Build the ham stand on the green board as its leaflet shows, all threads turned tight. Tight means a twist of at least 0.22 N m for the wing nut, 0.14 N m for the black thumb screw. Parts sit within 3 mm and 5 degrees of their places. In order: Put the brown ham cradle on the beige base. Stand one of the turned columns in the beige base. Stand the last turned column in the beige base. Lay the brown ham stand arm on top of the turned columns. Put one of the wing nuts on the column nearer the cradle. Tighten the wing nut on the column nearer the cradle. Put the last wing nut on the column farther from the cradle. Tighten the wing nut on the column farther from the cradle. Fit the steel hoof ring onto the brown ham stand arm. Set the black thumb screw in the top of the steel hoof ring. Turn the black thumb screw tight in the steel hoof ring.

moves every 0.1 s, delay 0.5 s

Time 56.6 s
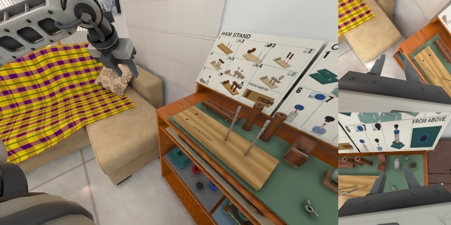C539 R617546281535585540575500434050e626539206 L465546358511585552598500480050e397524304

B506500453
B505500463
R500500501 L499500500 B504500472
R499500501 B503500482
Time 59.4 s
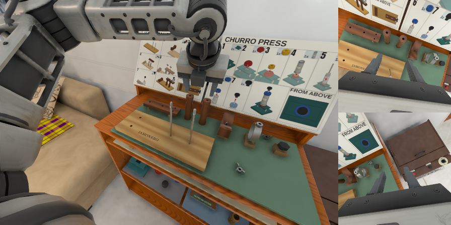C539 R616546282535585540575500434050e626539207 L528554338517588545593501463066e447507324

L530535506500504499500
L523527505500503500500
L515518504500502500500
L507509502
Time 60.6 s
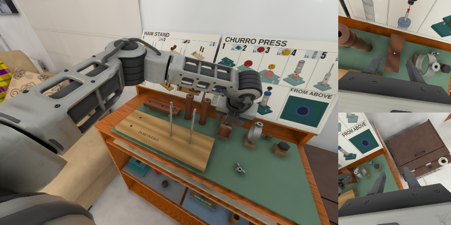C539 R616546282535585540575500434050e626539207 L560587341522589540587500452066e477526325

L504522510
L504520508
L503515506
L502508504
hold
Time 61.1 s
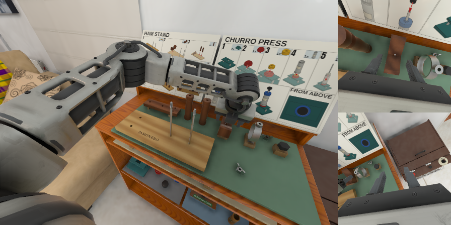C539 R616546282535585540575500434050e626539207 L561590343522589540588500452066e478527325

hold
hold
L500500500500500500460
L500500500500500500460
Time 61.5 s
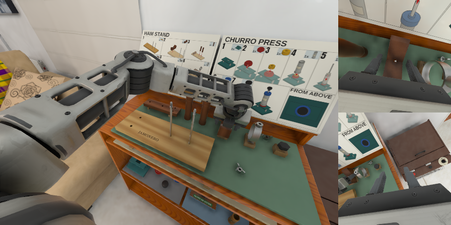C539 R616546282535585540575500434050e626539207 L562598346522589540588500452066e480532324

L500500500500500500460
L500500500500500500490
L500495500500500500490
L500486500500500500490
L499474498
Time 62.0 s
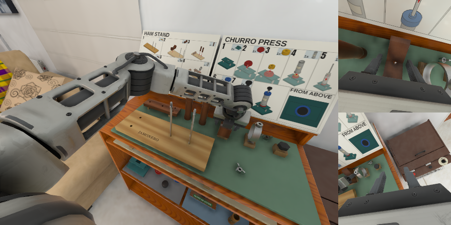C539 R616546282535585540575500434050e626539207 L563599347522589540587500452054e481532324

L496464496
L492456494
L489452491
L488450488
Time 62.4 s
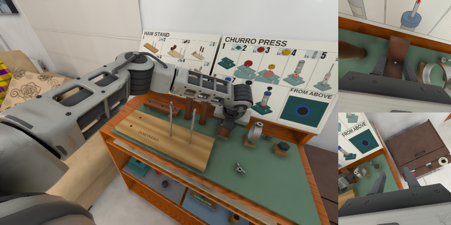C539 R616546282535585540575500434050e626539207 L563598347522589540587500452043e481532324

L487449488
L482451489
L476454490
L468460493
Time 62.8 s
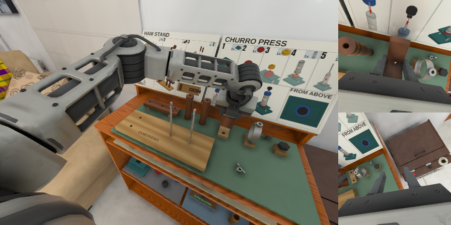C539 R616546282535585540575500434050e626539207 L560579344522589540587500452043e476521324

L460468496e461483499
L453479499e454489499
L448488502
L446495504
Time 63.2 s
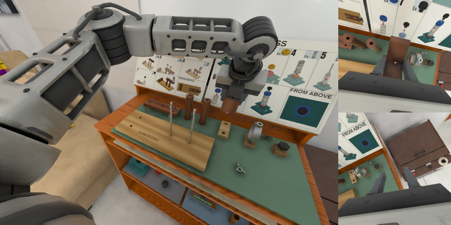C539 R616546282535585540575500434050e626539207 L553560340522589540587500451043e470513324

L446499505
L446501505
L446501506
L447500506
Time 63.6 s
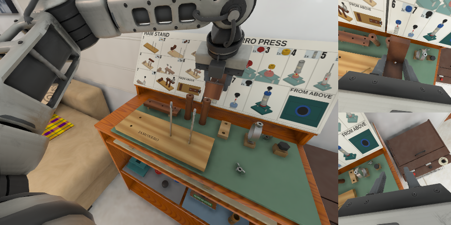C539 R616546282535585540575500434050e626539207 L535547338523589540587500451043e454506324

L447501505e451515480
L447504505e452517476
L448508507
L452517509
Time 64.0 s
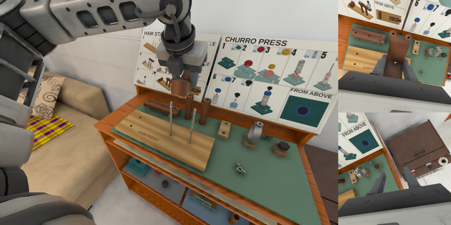C539 R616546282535585540575500434050e626539207 L512546340522589540587500451043e431509322

L457527511
L465536513
L475542514
L482547515
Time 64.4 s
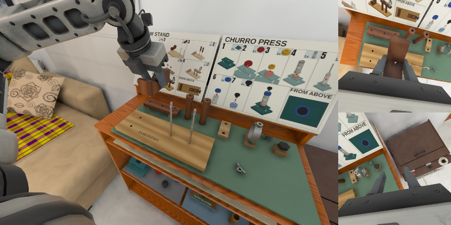C539 R616546282535585540575500434050e626539207 L489548343523589540587500451043e409517314

L487549515
L489548514
L491545513
L493538509
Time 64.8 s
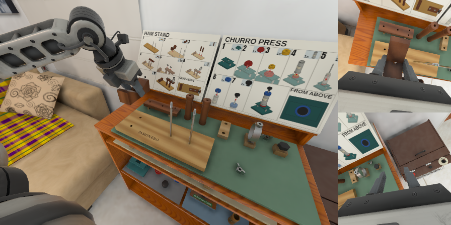C539 R616546282535585540575500434050e626539207 L471561348522589540587500452043e395528303

L496527505
L498516501
L500506500
hold
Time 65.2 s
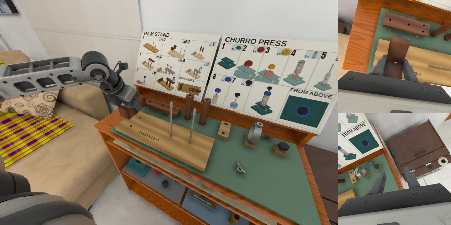C539 R616546282535585540575500434050e626539207 L466582355522589540587500451043e391534298

hold
hold
hold
hold
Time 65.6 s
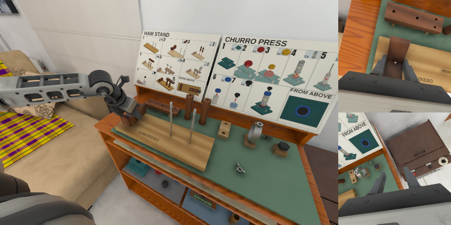C539 R616546282535585540575500434050e626539207 L464593356522589540587500451043e391535298

L500500500
L500502500500499500500
L500504500
L500505500
L500505500
L500505500
L500506500
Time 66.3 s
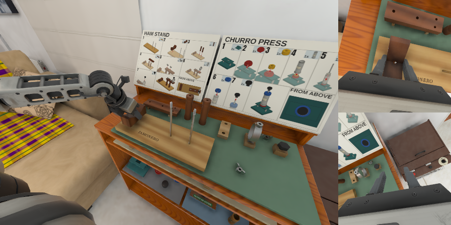C539 R616546282535585540575500434050e626539207 L464593357522589540588500452043e391536298

L500506500
L500505500
L500505500
hold
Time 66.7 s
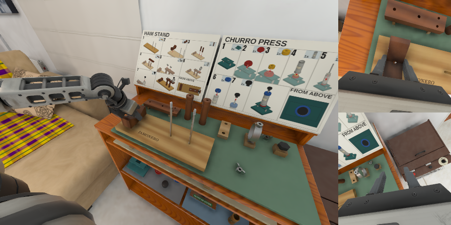C539 R616546282535585540575500434050e626539207 L464595357522589540588500452043e391536298

L500501500
hold
hold
L500501500500500500523
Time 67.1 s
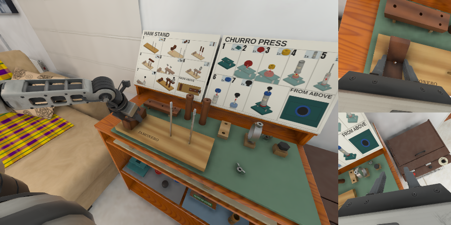C539 R616546282535585540575500434050e626539207 L464597357522589540588500452043e391536299

hold
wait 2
L500498499
L499491497
L498482496
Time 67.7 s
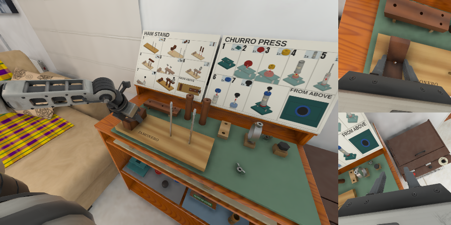C539 R616546282535585540575500434050e626539207 L464598357522589540588500452066e391536299

L497475495
L499470495
L507467497500501500500
L518465501
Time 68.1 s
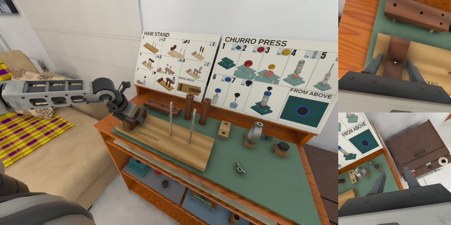C539 R616546282535585540575500434050e626539207 L464597356522589540588500452066e391536299

Re501500500 L528466505500501500500e518485524
L535469507499501500500
L541477507
L546488506500502501500
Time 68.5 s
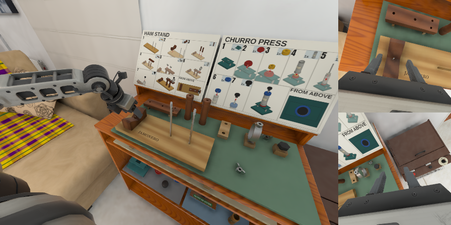C539 R616546282535585540575500434050e626539207 L464586354522589540588500452066e389535296

L548495506500502500500
L549499506500501500500e541487527
L549500506500501500500e543487524
L549499506500502500500
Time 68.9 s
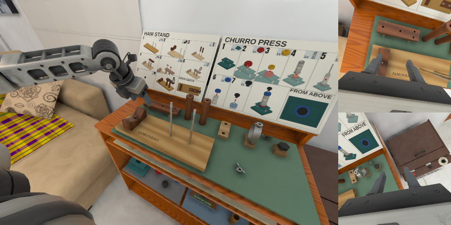C539 R616547282535585540575500434050e626539207 L477572356523589539587500451066e396530305

L549500506
L546502506500501500500
L536508509500501500500
L524512512500501499500
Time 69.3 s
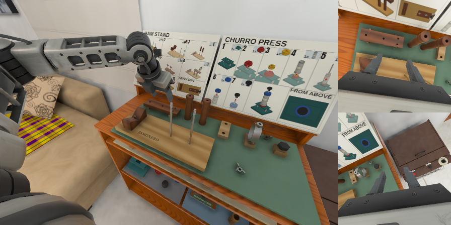C539 R616546282535585540575500434050e626539207 L498570359523590538586500449066e413524318

L514509514500501499500
L507503514500501500500
L503500508
hold
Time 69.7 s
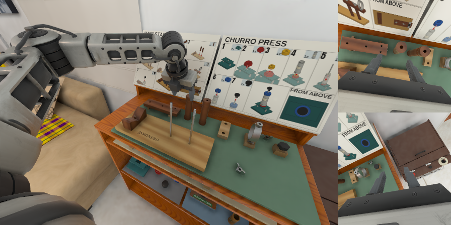C539 R616546282535585540575500434050e626539207 L518571361523590537585500447066e433521326

hold
L501505502500500500490
L503511504
L504515505
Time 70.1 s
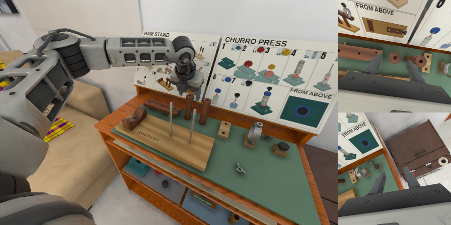C539 R616546282535585540575500434050e626539207 L524574367523590537584500446066e441523328

L504516506
L503514506
L503511504
L502506502
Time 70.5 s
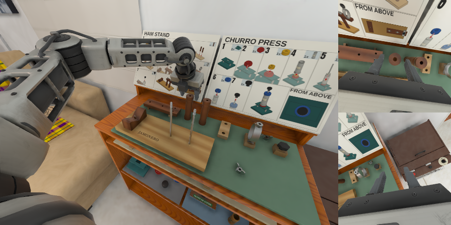C539 R616546282535585540575500434050e626539207 L525576368524590537584500446056e442524328

hold
hold
hold
L500500500501500500460
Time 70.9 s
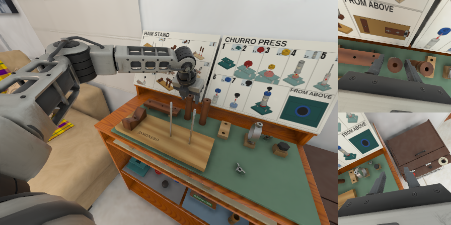C539 R616546282535585540575500434050e626539207 L526581370523590537584500446056e444526329

L500500500501500500460
L500500500500500500460
hold
L500500500500500500460
L500500500500500500490
L500495500500500500490
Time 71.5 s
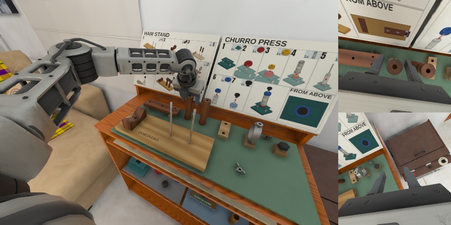C539 R616546282535585540575500434050e626539207 L526582370524590537584500446056e444527329

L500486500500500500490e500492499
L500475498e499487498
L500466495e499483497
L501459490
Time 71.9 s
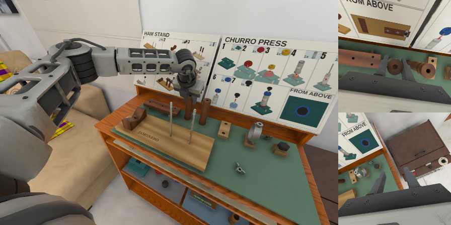C539 R616546282535585540575500434050e626539207 L526582370524590537584500446032e444527329

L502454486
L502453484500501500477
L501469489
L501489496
